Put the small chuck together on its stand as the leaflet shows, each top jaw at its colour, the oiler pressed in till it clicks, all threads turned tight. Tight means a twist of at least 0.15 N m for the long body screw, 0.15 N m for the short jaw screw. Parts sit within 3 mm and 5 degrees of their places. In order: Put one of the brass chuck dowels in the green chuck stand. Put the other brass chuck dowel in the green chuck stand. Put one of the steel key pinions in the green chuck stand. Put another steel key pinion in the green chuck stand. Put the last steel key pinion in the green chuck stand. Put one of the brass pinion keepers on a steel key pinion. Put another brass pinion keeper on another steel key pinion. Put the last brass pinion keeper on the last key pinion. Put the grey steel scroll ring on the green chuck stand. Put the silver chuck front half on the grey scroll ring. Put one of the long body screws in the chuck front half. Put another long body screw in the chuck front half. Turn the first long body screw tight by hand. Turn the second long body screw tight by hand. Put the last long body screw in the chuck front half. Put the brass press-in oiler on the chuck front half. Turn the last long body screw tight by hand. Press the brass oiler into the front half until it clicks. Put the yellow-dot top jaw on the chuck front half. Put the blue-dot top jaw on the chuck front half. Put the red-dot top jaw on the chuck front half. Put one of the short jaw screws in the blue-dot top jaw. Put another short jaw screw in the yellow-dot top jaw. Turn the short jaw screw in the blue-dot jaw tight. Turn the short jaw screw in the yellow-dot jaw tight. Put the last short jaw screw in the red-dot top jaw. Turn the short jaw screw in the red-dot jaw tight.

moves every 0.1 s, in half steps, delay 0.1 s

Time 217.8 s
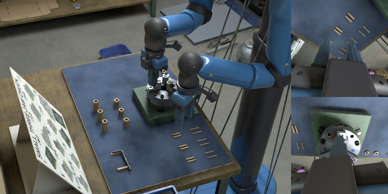C541 R518777586500600500442500581000e561741649 L543777540500600500564500577040e617740559

R499534503500508500500
R497536503500522500500
R497536503502532499500
R498536505502536499500
R498536505500538500500
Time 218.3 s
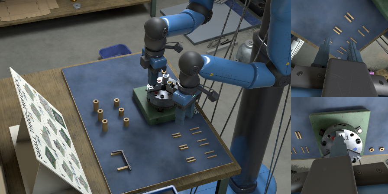C541 R518777586500600500457500590000e561740649 L543777540500600500564500577040e617740559

R498536505500538500500
R498536505500538500500
R498536505500538500500
R500528504502530499500
R500512504
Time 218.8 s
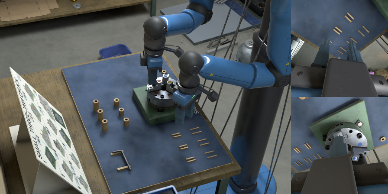C541 R518777587500600499490500600000e561741649 L543777540500600500564500577040e617740559

R500506504
R500504504
hold
hold
R498492510499500503520
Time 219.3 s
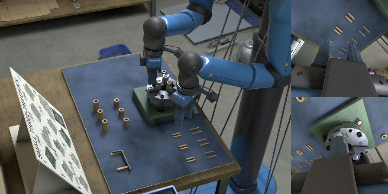C541 R518777587500600500494500600000e561741649 L543777539500600500564500577040e617740559

R494482522497500503500
R489484546
R484494574
R480500596
R478504610
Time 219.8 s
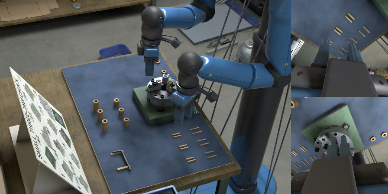C541 R515774597499600498494502600009e565741655 L542777540500600500564500577040e617740559

R477504614502500499500
R476506612504500498500
R476508606
R480508596
R485510572
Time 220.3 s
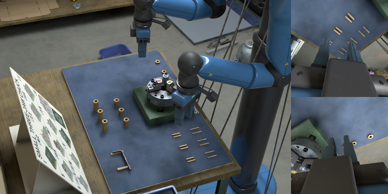C541 R508775630500600499494501600020e577740662 L543777540500600500564500577040e617740559

R490510543
R496506521
hold
hold
hold
